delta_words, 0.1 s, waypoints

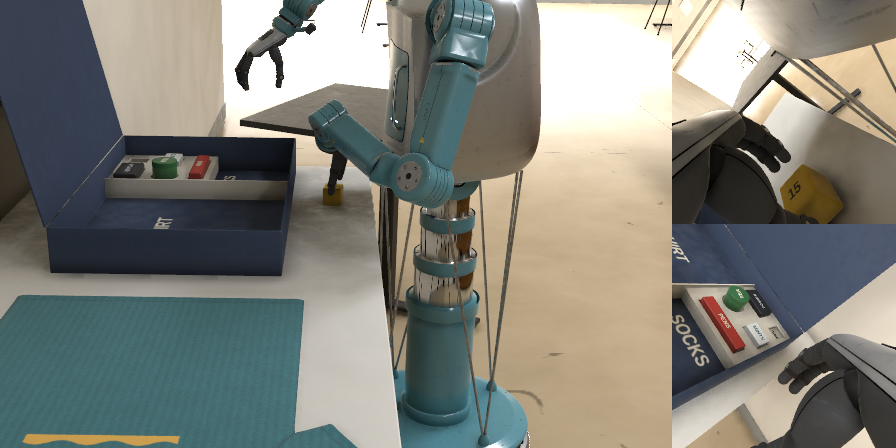R -178 482 2331, 0 100 0, -95 0 -32, 68, tips 15 5 124, 21 88 126, 4 88 126. L 7 637 2018, -11 98 19, -18 17 -97, 60, tips 15 -9 125, 21 -84 125, 4 -84 125. Base. Camera 690, 1 34 94, 100 -2 0

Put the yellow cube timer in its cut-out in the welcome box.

R near 1 cw 1 close 1t500499500i500500500m500500500 L left 1 down 17 near 2 tipaway 0 close 1t500500500i500501500m500500500 B500500500
